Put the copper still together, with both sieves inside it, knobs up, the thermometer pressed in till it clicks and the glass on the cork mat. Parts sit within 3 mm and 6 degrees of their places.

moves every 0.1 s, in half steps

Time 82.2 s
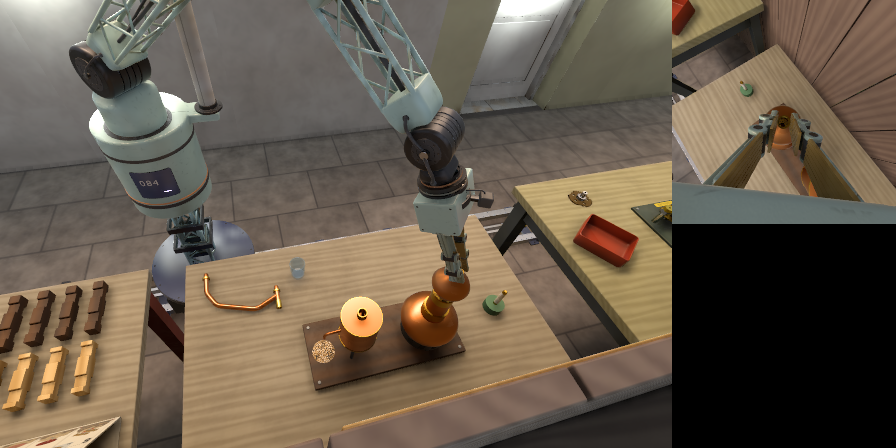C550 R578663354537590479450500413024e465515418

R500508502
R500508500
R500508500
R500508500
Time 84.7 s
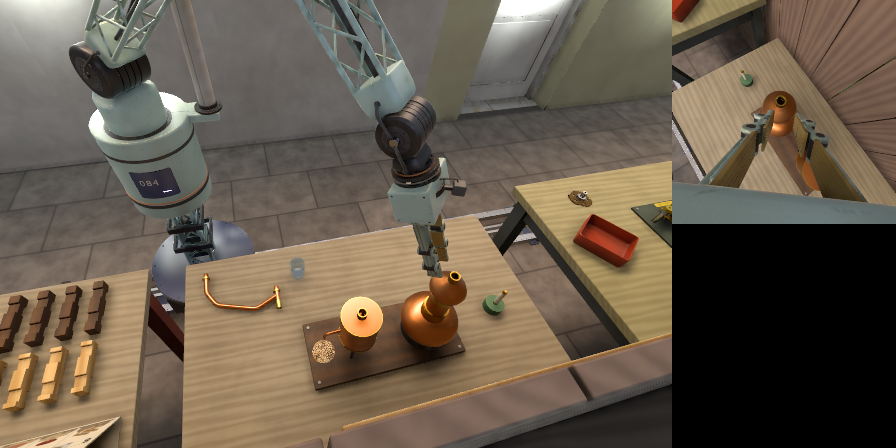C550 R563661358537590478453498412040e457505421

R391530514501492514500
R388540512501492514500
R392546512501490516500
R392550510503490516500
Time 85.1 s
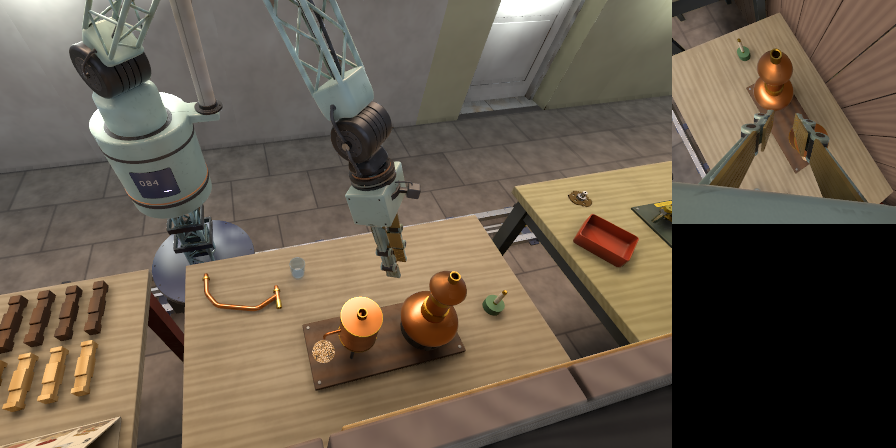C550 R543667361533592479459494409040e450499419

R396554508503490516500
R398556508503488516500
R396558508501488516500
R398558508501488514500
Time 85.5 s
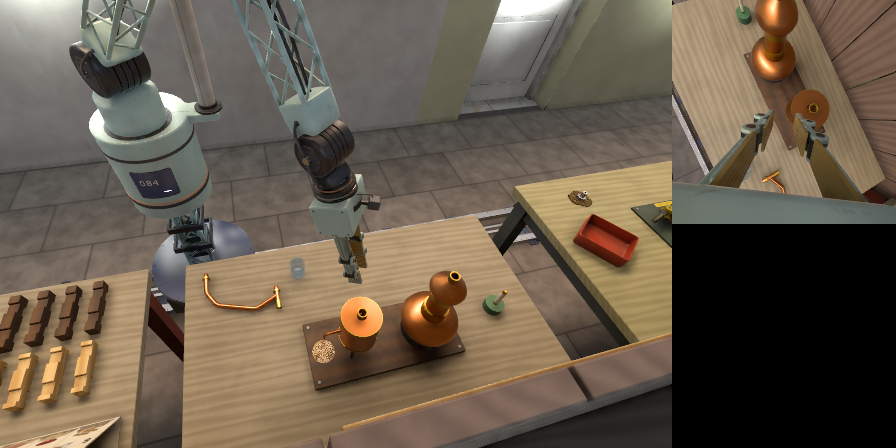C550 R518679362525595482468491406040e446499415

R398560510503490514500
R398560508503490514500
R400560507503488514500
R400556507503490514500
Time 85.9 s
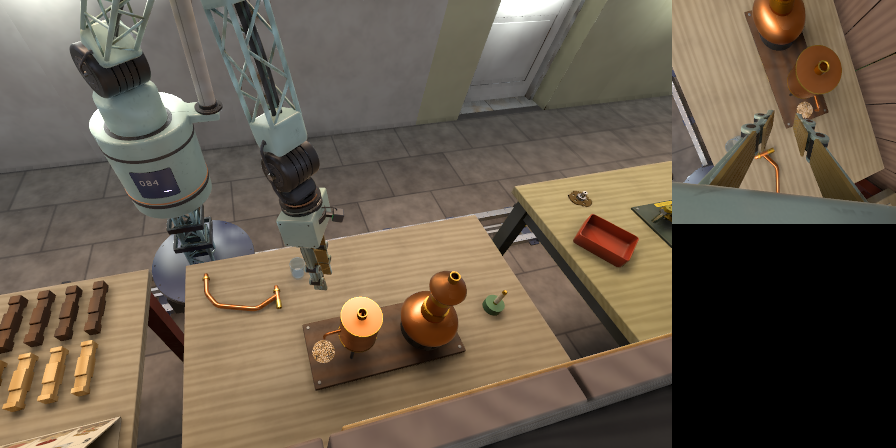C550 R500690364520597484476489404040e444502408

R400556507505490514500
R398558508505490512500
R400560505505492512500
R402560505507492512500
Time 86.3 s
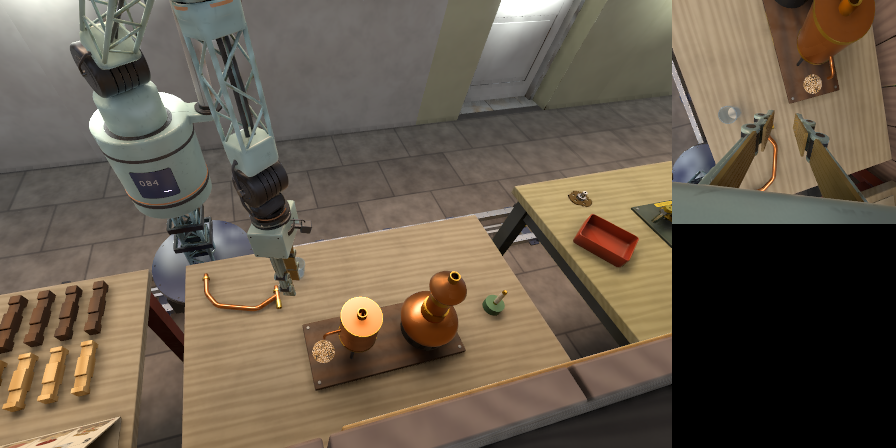C550 R476704366513598488485490402040e443507398

R402560505507494512500
R402562503509496512500
R402564505509496512500
R408566503507496510500
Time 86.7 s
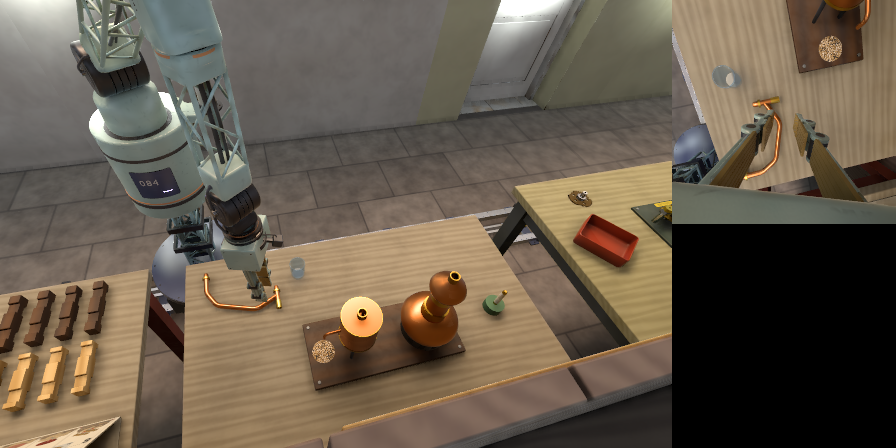C550 R455718368507600494490494401040e440516385

R412566505507498510500
R424566504507500510500
R442562503506500508500
R464548504504500506500
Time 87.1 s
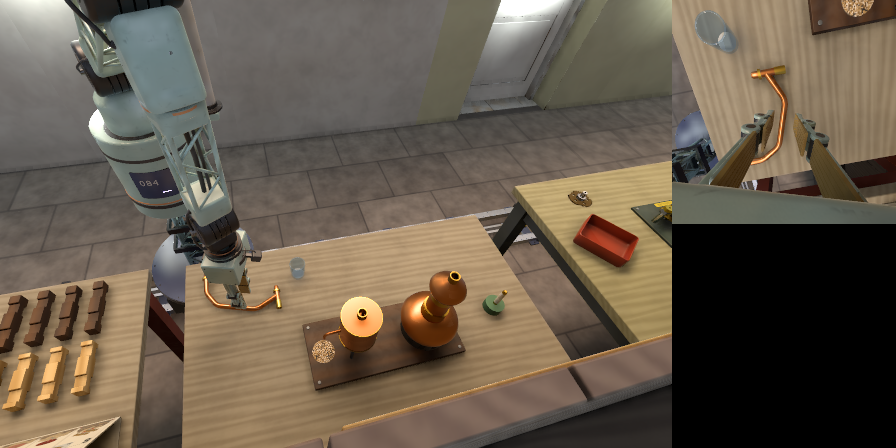C550 R441730369502600498491498400040e437529371

R482532501502500504500
R496516500
hold
R500500500
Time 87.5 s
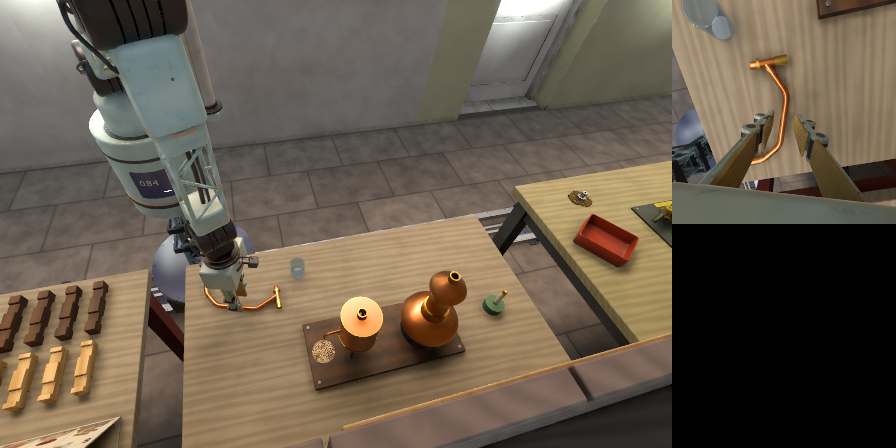C550 R437736369500600500491500400040e438533368

hold
R500502500
R500510500
R500522500
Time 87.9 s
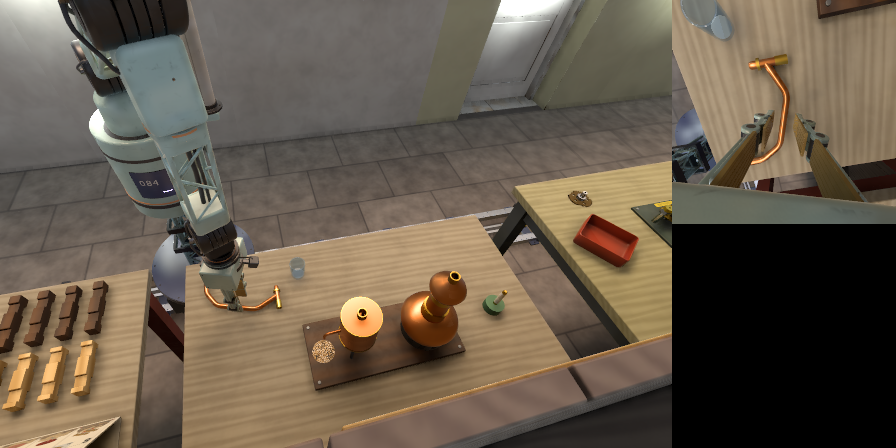C550 R437737369500600500491500400040e438534368

R500534500
R500538500
R500534500
R500526500500500500469
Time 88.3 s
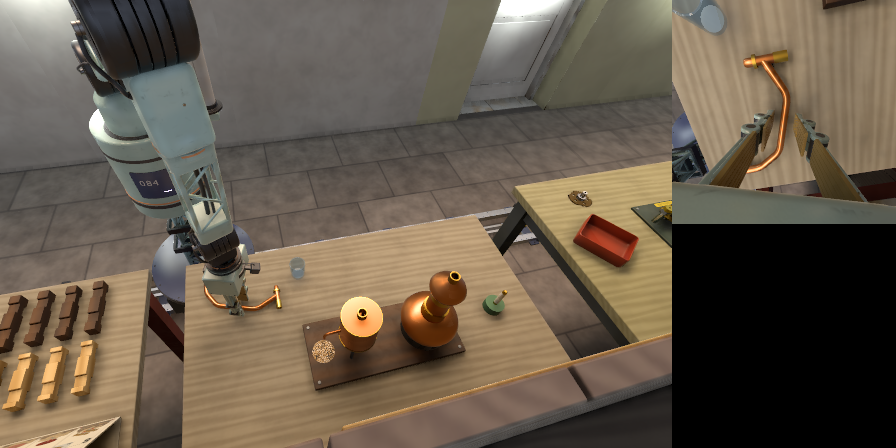C550 R437744369500600500491500400040e441541365

R500516500
R500508500
hold
hold
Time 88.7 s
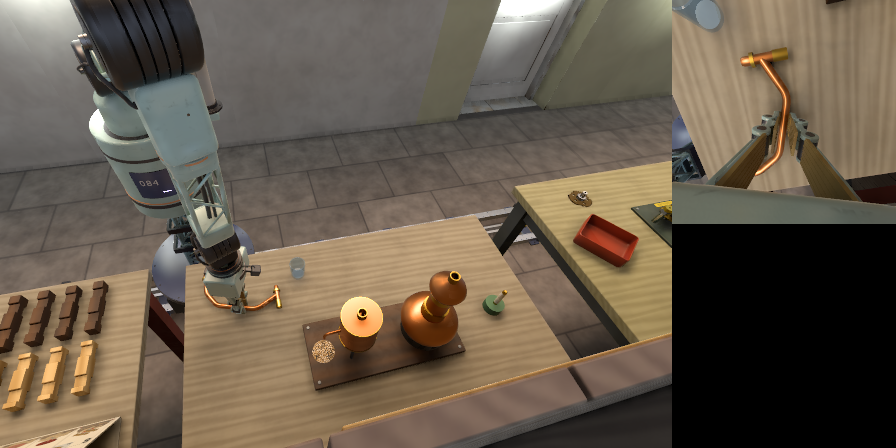C550 R437746369500600500491500400015e441544364

hold
hold
R500500500500498500504
hold
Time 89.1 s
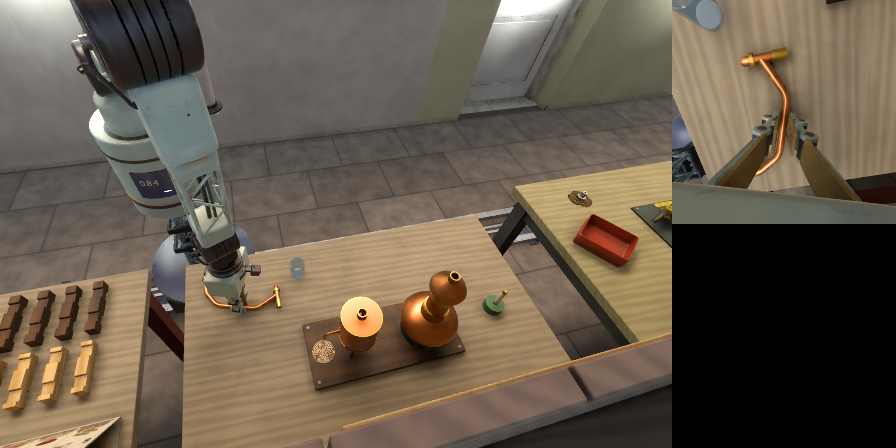C550 R437746369500600500492500400014e441544364

hold
hold
R500488500
R502474500498502500500
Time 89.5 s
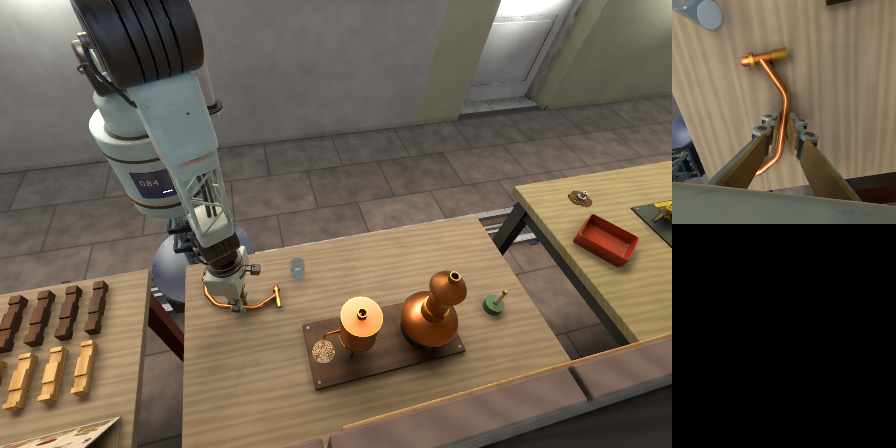C550 R437745369500600500492500400015e441543364

R502450500494502500500
R506428500488500501500
R512408499482500501500
R520398497476502499500
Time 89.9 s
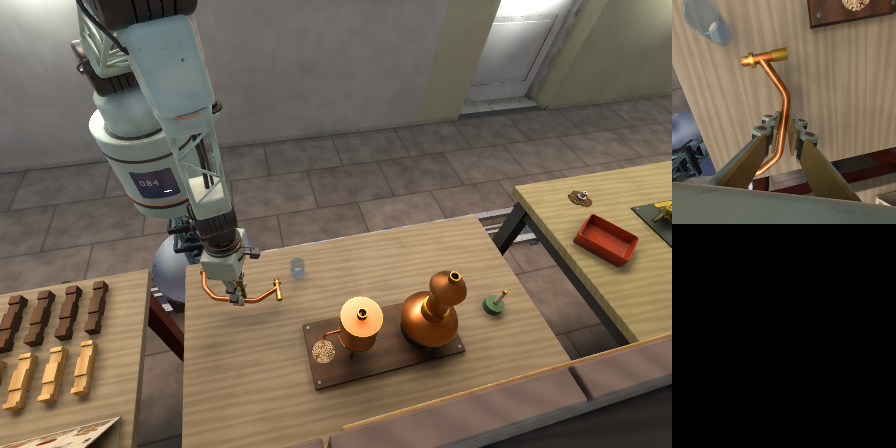C550 R439732369501600491491491401015e440529373

R530396494474502499500
R540398494472500500500
R552402491470498500500
R560406491466498498500
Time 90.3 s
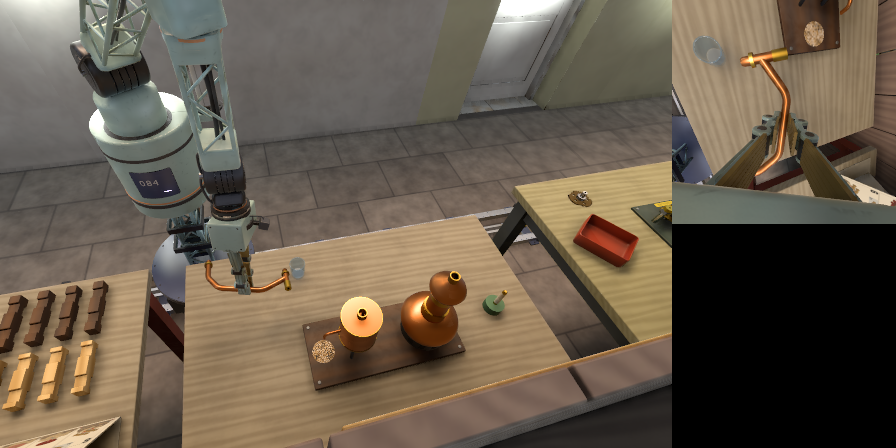C550 R448708367503595468491469406015e443511393

R567412488464498498500
R575418488462498496500
R581424488462498496500
R585428487462498494500
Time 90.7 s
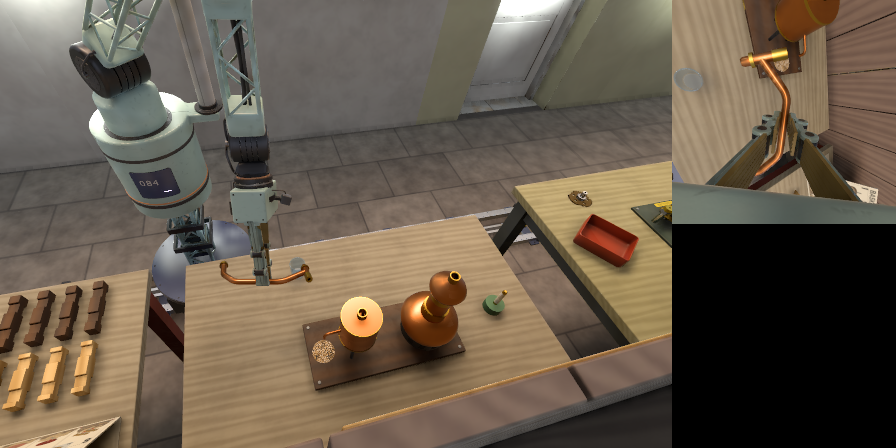C550 R464691365506583445491445417015e451503414

R587436487462498492500
R589442485461496490500
R591446485461496490500
R593446487461498490500
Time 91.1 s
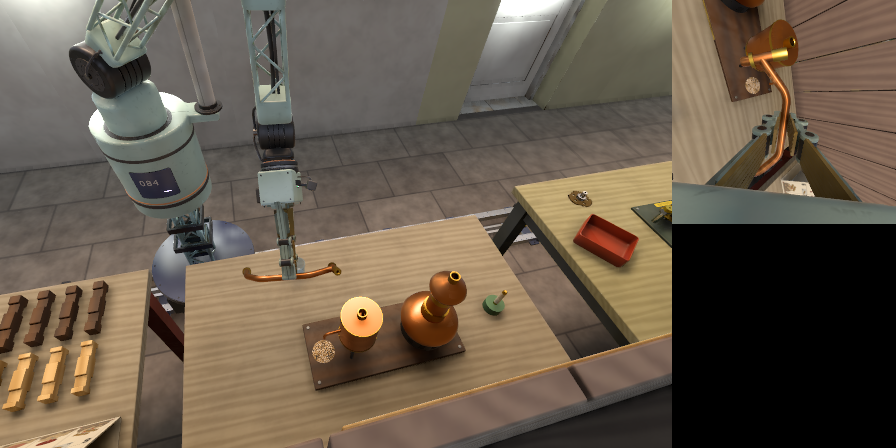C550 R482679361512566425488426433015e461505428

R597450487461498490500
R599454485459498490500
R601456484459496488500
R603456484461496488500
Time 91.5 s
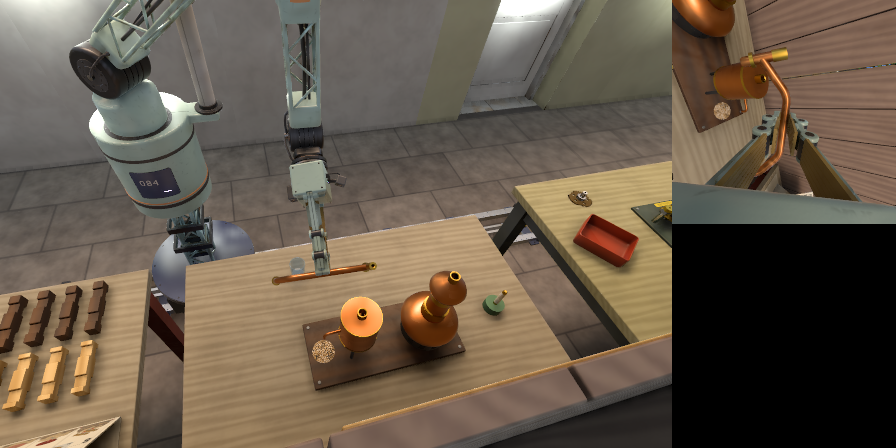C550 R500670359515546412484414452015e474514438

R603456486463496486500
R605458484463496486500
R607460484465496488500
R607460484467496488500
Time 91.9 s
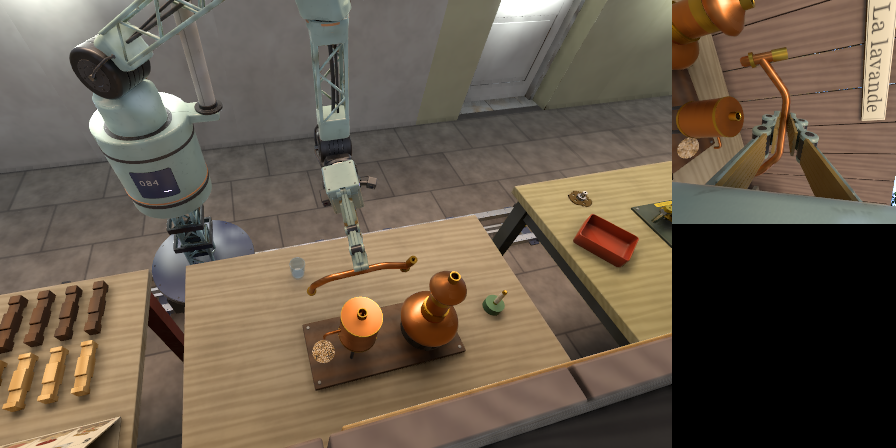C550 R524660355518519404476406477015e485526443

R605462486469496488500
R603466484471494488500
R593478487475494489500
R580486490481492491500
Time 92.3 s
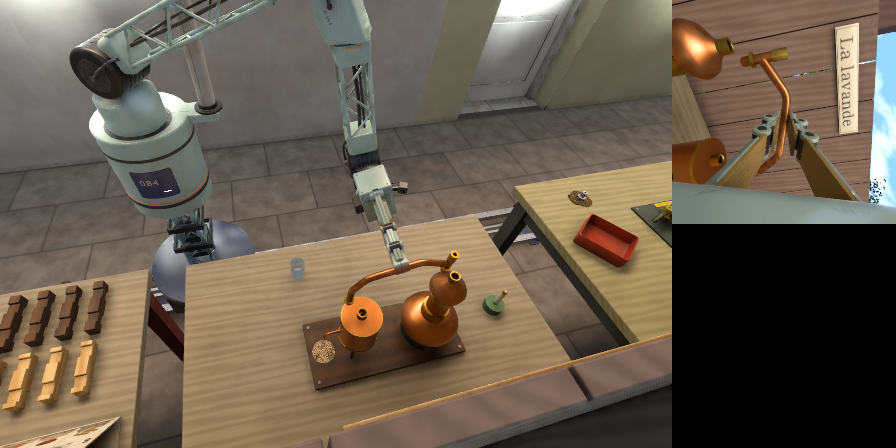C550 R544653352519500402469405494015e493539444

R556500493488494495500
R532510494492494498500
hold
R504504498
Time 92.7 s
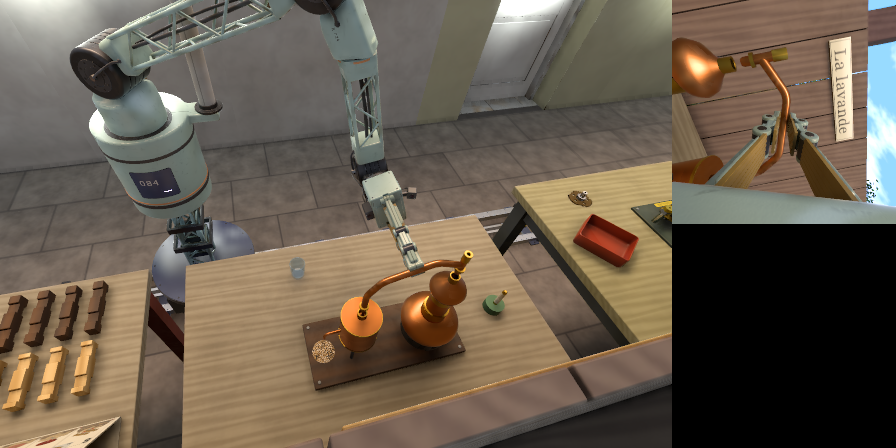C550 R550655351522495402468405498015e497546443

hold
hold
hold
hold
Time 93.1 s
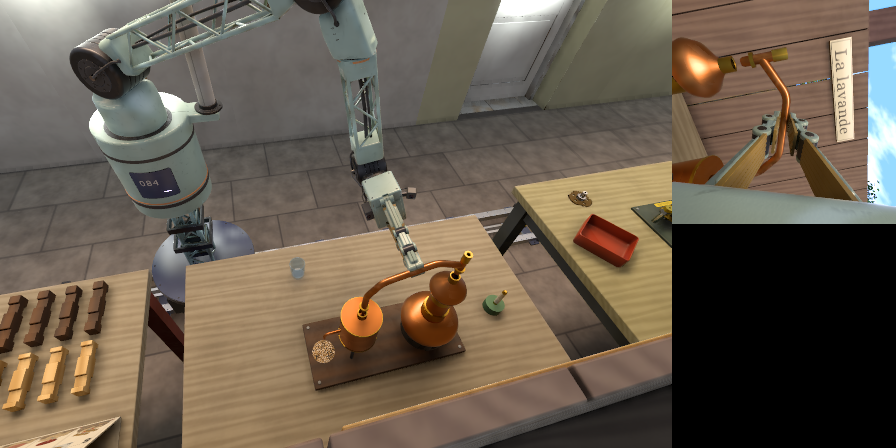C550 R550655351522496403468405497015e496546443

R500502500498500498500
R500506500
R500510500498500498500
R500510500
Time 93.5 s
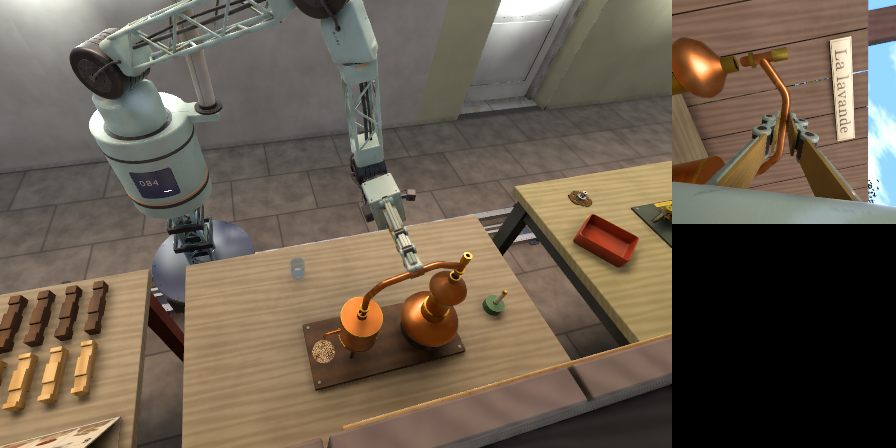C550 R550656351522494403467406498015e497548443

R500508500
R500508500
R500510500
R500512500
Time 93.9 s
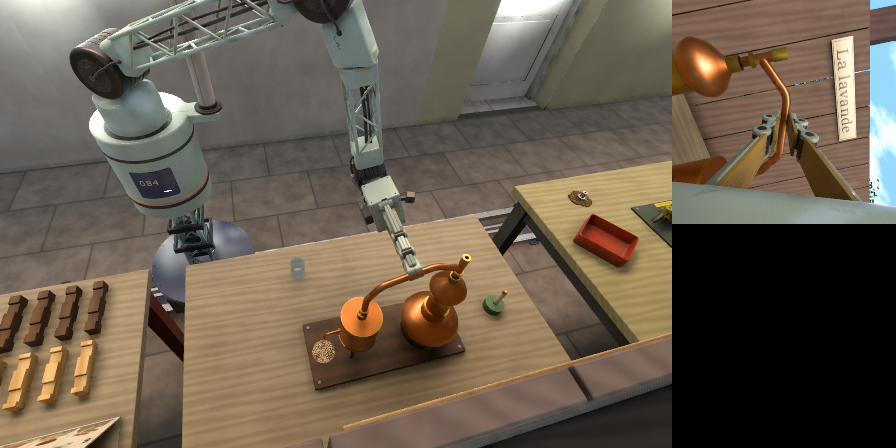C550 R550658351522495403467406498015e498550443

R500510500
R500508500
R500508500
R500510498500500498500
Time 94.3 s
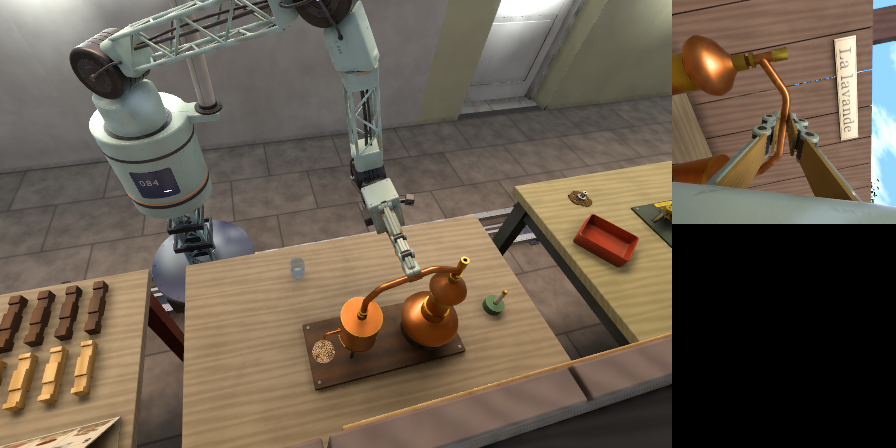C550 R550660351521495402467406498015e499552443

R500510498
R500508500
R500506500
hold
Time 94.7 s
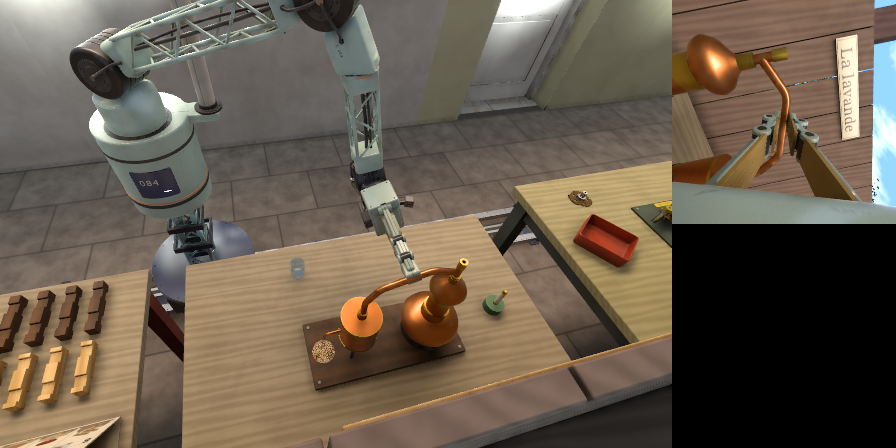C550 R550662351521495402467406498015e500553442

R500502500
hold
R500502500
R500500500
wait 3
R500500500500500500523
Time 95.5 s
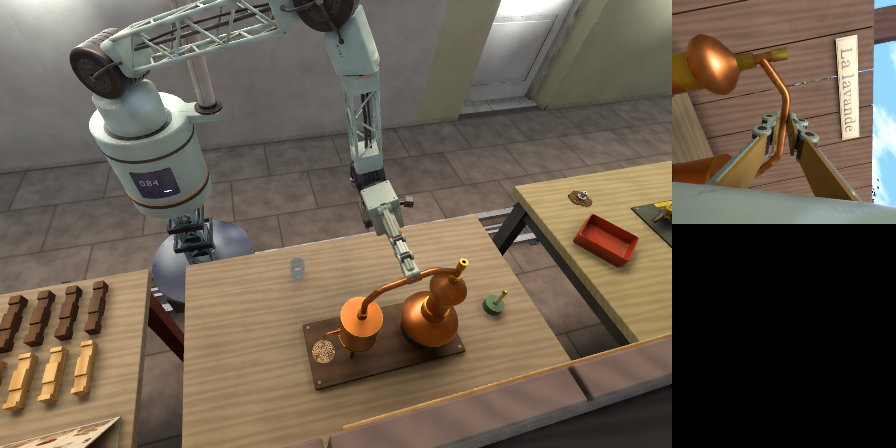C550 R550662351521494402467406498015e500554442

hold
hold
hold
hold
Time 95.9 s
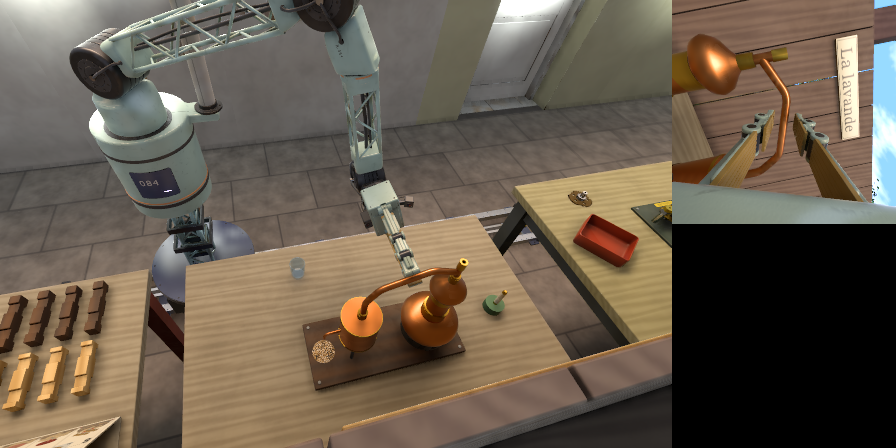C550 R550662351521495402467406498038e500553442

hold
R500500504
R497502514500498500500
R498504530504494500500
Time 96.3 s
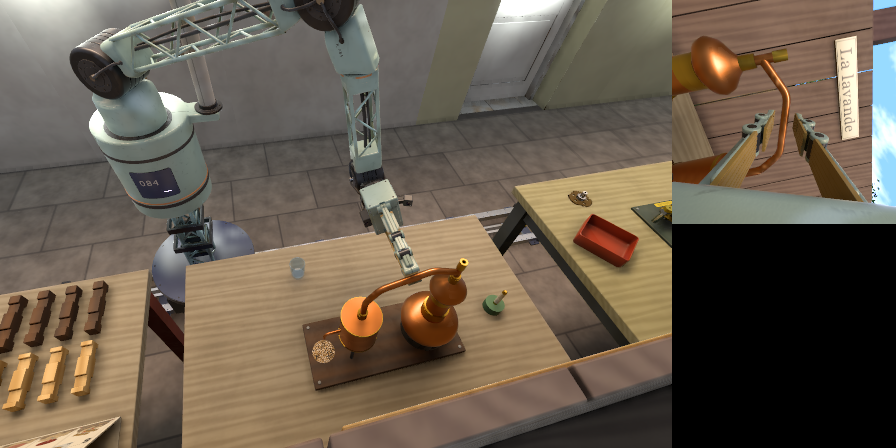C550 R550663353523495403467406497038e500553443

R503508550512488501500
R515508559520484501506
R533510560526482497500
R549514551532480492500
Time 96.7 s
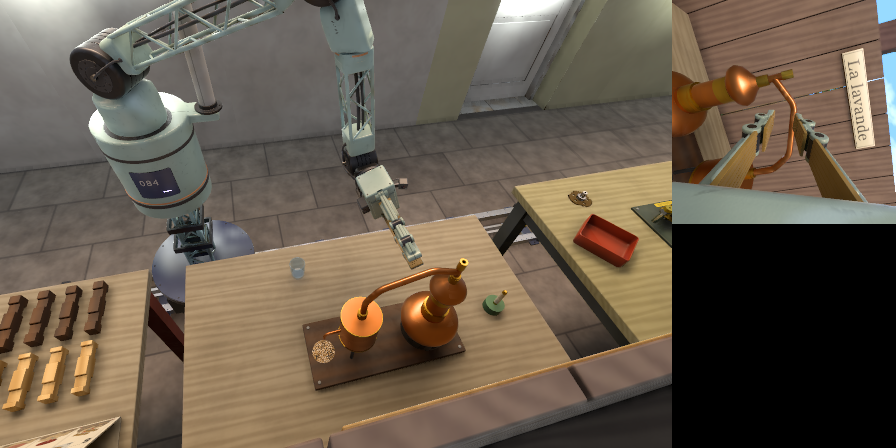C550 R553664364533506406467407483038e498545450

R556516543533480488500
R560514537533482486500
R564514533533484486500
R566512526535484488500
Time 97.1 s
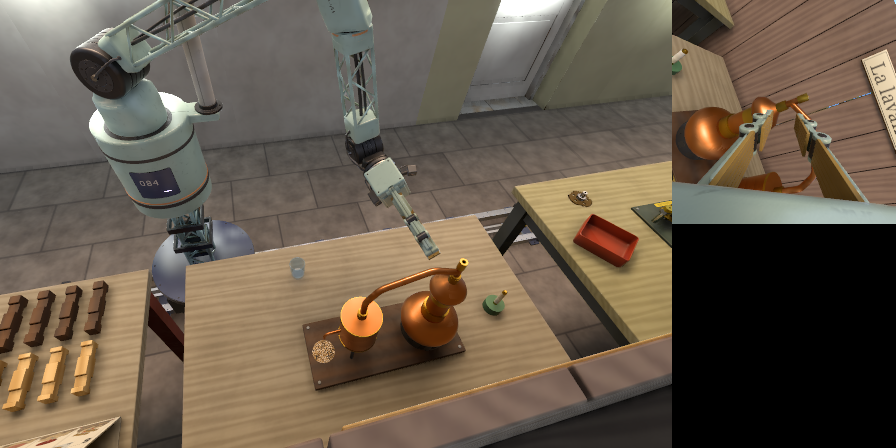C550 R567668373546523414461418457044e494537453

R565508518537484488500
R567508514537484488500
R569508510537484488500
R568508506537484488500
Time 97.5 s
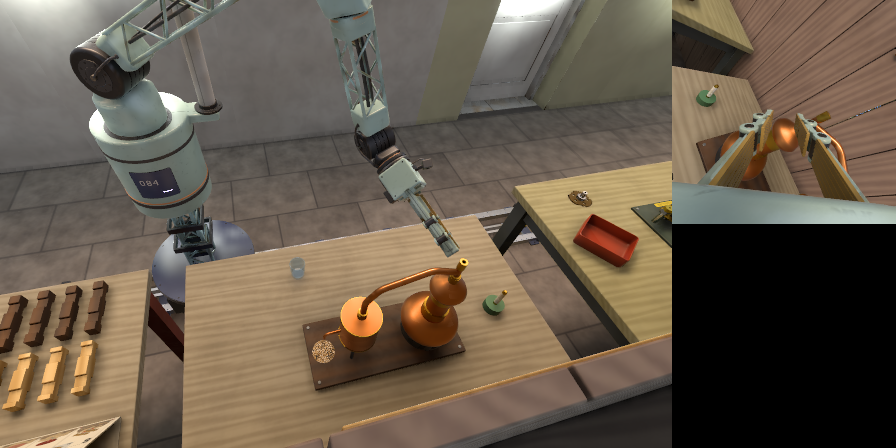C550 R581670376556538426459436435044e489530450

R570508502537486488500
R574506502540486490500
R578506500540486492500
R580506498540486494500
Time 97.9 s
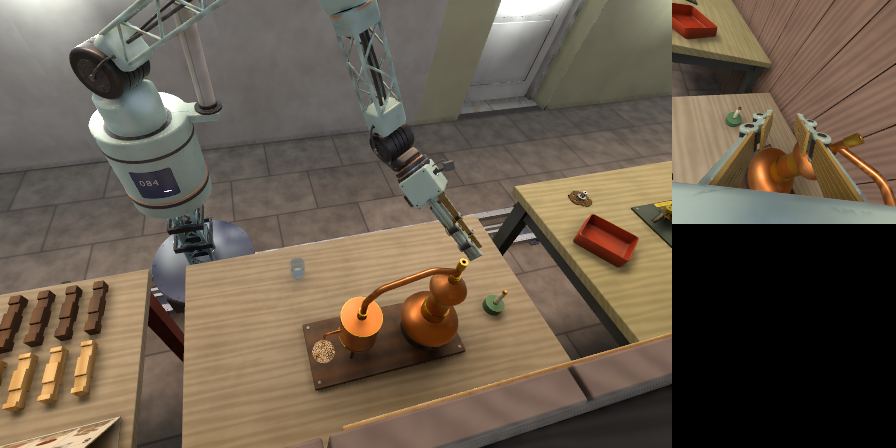C550 R595672376563550440460455421044e486527443

R584508497540488496500
R588510493540488498500
R596514493540488500500
R594520491536490502500
